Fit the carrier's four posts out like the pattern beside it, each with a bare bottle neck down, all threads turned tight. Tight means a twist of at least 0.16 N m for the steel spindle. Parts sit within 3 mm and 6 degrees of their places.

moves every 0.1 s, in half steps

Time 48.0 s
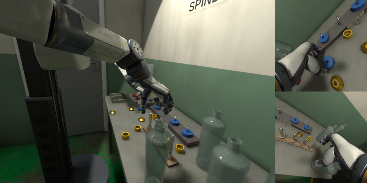C518 R517552355500600500599500514070t515504624i524590625m507589626r490541566l479539560e442484289 L513598482500600500401500486074t515498624i524409625m507408626r490460566l478461560e450518546

L500538500
hold
L500502500
hold
hold
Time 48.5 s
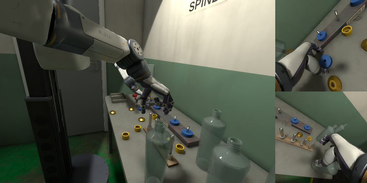C518 R517552355500600500599500514070t515504624i524590625m507589626r490541566l479539560e442484289 L513603482500600500401500486074t515498624i524409625m507408626r490460566l478461560e450519544

L500514498t500495500i500506500m500505500
L500528498
L500534498t500495500m500505500
L500524500t500495500i500506500m500505500
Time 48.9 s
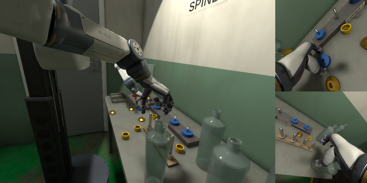C518 R517552355500600500599500514070t515504624i524590625m507589626r490541566l479539560e442484289 L513606482500600500401500486066t515494624i524414625m507413626r490460566l478461560e450521543

L500514500t500495500i500505500m500505500
Li500505500m500505500
Lt500496500i500505500m500505500
Lt500496500i500505500m500505500
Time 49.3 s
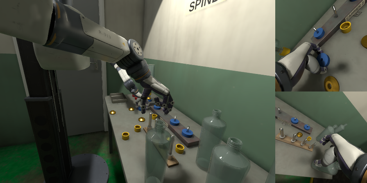C518 R517552355500600500599500514070t515504624i524590625m507589626r490541566l479539560e442484289 L513609482500600500401500486054t515489624i524420625m507419626r490460566l478461560e450522542

Lt500496500i500505500m500505500
Lt500496500i500505500m500506500
Lt500499500i500501500m500501500
Lt501485498i499506499m500506498r500500499l501499499
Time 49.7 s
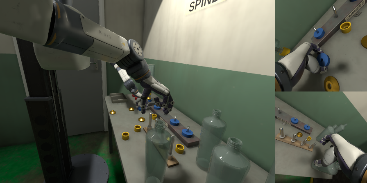C518 R517552355500600500599500514070t515504624i524590625m507589626r490541566l479539560e442484289 L513609482500600500401500486049t515488625i524424625m507423626r490460566l478461560e450522542

Lt502471494i499512498m499512496r500500497l501500497
L500490500t503461489i498518496m499517494
L500472500t503463490r500500497l501500497
L502444500t503462489i498520495m500520494r500500497l501500497
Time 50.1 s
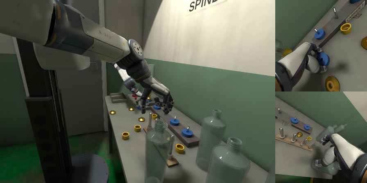C518 R517552355500600500599500514070t515504624i524590625m507589626r490541566l479539560e442484289 L513606481500600500401500486045t515484624i523424625m506423625r490460563l479461556e450522543

L502420500e504460522
L504400496r500500497l500500498e508450524
L508392492m499519494r500500497l500500498e512448520
L514400488e514458512
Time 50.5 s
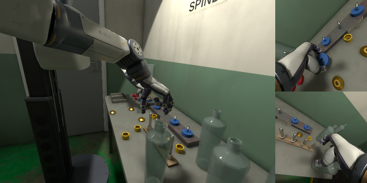C518 R517552355500600500599500514070t515504624i524590625m507589626r490541566l479539560e442484289 L514588481500600500401500486045t515485624i524425625m507424625r490460559l479461554e451514547

L520422482i498519496r500499497l500499498e520470500
L524450478e526480490
L528476473
L539492467
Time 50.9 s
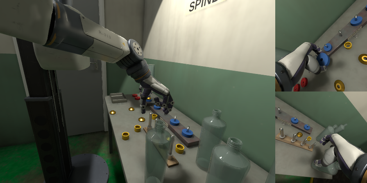C518 R517552355500600500599500514070t515504624i524590625m507589626r490541566l479539560e442484289 L519579477500600500401500486045t515485624i523425625m507424625r491459557l479460552e455509546

L553500453r499499499l500499499
L571502439
L589502422
L598502416r500498499l500499499e574508405
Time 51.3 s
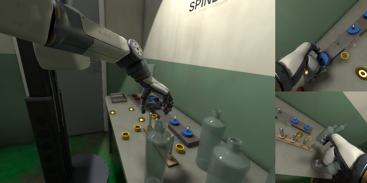C518 R517552356500600500599500514070t515504624i524590625m507589626r490541566l479539560e442484289 L533579465500600500401500486045t515485624i523425625m507424625r490458556l478459551e466512535

L600500412e570504397
L589500422e558500405
L573500435
L553504455
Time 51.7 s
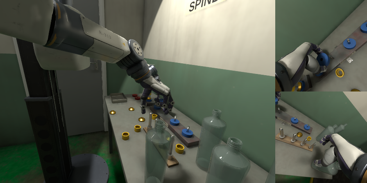C518 R517552355500600500599500514070t515504624i524590625m507589626r490541566l479539560e442484289 L549580451499600500401499486045t515485624i523425625m507424625r490457556l478458550e477512517

L537508469
L522520480
L512536490
L504538496
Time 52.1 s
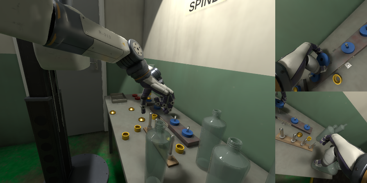C518 R517552355500600500599500514070t515504624i524590625m507589626r490541566l479539560e442484289 L553584448500600500401500486045t515485624i523425625m507424625r490457556l478458550e479514510

L500524498
hold
hold
L500500500
L500502502
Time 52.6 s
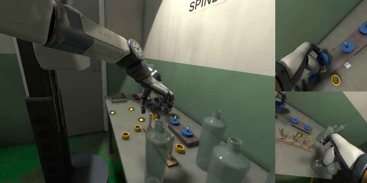C518 R517552355500600500599500514070t515504624i524590625m507589626r490541566l479539560e442484289 L553586447500600500401500486045t515485624i523425625m507424625r490457556l478458550e479516508

L500508502498500500500
L498514502
L498518502
L500522502
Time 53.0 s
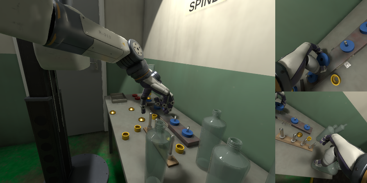C518 R517552355500600500599500514070t515504624i524590625m507589626r490541566l479539560e442484289 L553589448500600499401500486045t515485624i523425625m507424625r490457556l478458550e478517509

L500534500e498510490
L500546500e496516486
L500556500t502462488e494522480
L500556500e492524480
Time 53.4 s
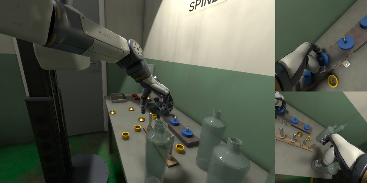C518 R517552355500600500599500514070t515504624i524590625m507589626r490541566l479539560e442484289 L553597448500600499401500486045t515485624i523425625m507424625r490457556l478458550e478520506

L500542500
L500524500
L500508500
hold
hold
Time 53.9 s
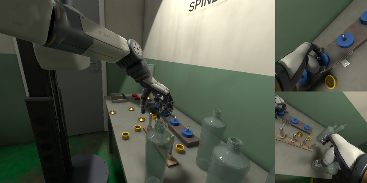C518 R517552355500600500599500514070t515504624i524590625m507589626r490541566l479539560e442484289 L553602448500600499401500486045t515485624i523425625m507424625r490457556l478458550e477523504

Ri499501500m500499500
Rt500496501i497505501m499487497
Rt500490500i494511500m498465480
Rt500486499i493513499m499459462
Rt500488498i494510498m501469458
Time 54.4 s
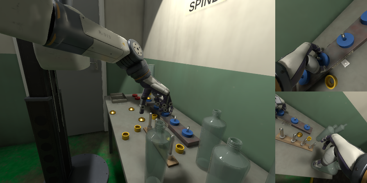C518 R517552355500600500599500514068t515496625i519600625m505556607r490541566l479539560e442484289 L553602448500600499401500486045t515485624i523425625m507424625r490457556l478458550e477523504

hold
hold
Rm500499494
Rm500500495
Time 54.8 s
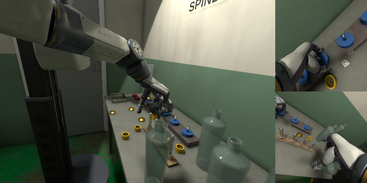C518 R517552355500600500599500514071t515489623i515605624m506543579r490541566l479539560e442484289 L553602448500600499401500486045t515485624i523425625m507424625r490457556l478458550e477523504

hold
hold
hold
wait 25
R498486504t500506501i499497501 L500500500t503468492i499517497m499516496
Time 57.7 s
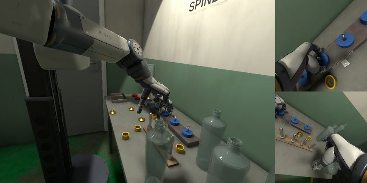C518 R517552355500600500599500514071t515488623i515605624m506543575r490541566l479539560e442484289 L553602448500600499401500486045t515485624i523425625m507424625r490457556l478458550e477523504

R496474508t500510502i499489502 Lt501486498i500507499m500507499
R490478520t500509501i500488501 L500496500t500501500i500499500m500499500
R483494530t500507500i500492500 L500492500t500503500i500497500m500498500
R477512542t500504500i500497500 L502476500t500504500i499495500m500496500
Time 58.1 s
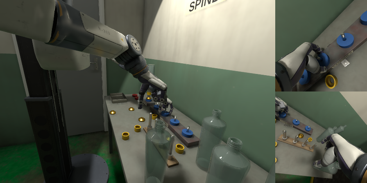C518 R515549359500600500599500514054t515499624i515593625m506543575r490541566l479539560e443484289 L552601448500600499401500486051t515487624i524422626m507421626r490457556l478458550e477523504

R473520550t500501500i500499500 L502456500t500513499i500486499m500486499r500502504l500501503
R465532565t500506501i500493501m500500499r500500499l500500499 L502426500t500511500i500488500
R454540583500500498500t500501500i500501500r500499500l501500500e564538525 L500404502t500507500i500493500m500492500r500502507l501502506e513454532
R444548601t500508500i500495500m500500499r500500499l500500499 L498380504t500500501m500499500r500500504l500501503e515440538
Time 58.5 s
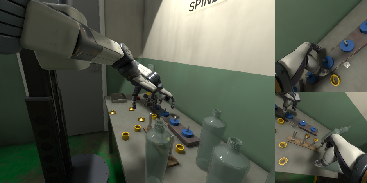C518 R507555372500600500599500514049t515503625i515590626m506544574r490540566l479539559e450489291 L553586448500600499401500486073t515498624i524410625m507409625r490459561l478460555e478518508

R440550611t500498500i500502500m500500501r500500501l500500501 L498364506t500498500r500500503l501502504e515430540
R436554615t500504500i500495500m500500499r500500499l500500499 L494356508m500501500r500500502l501501503e511430540
R436554613t500497500i500503500m500500501r500500501l500500501 L490354512r500500502e509430536
R436554615 L484352518r500500502e503430540
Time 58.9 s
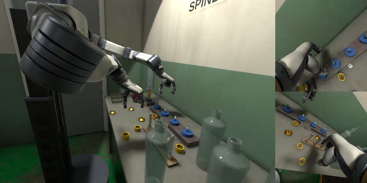C518 R496565393501600500599499514047t515504625i515589626m506543574r490540566l478539559e468505304 L551559449500600499401500486070t515496624i523411625m507410625r490459564l479461558e481505516

R436554615 L478354524r500500502l500500501e497430544
R436554615 L469364537l500500501e489436550
R436554617500500498500 L461374547r500501501e481440556
R436554617 L453400557e471450563
